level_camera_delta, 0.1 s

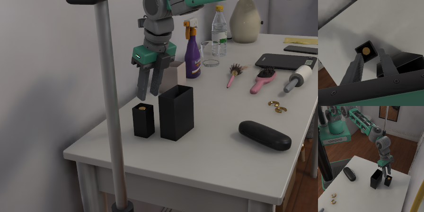R -53 421 1090, -20 95 22, 74 0 67, 35. Camera 547, -2 39 92, 100 5 0

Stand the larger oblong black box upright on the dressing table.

R549491496492502493536
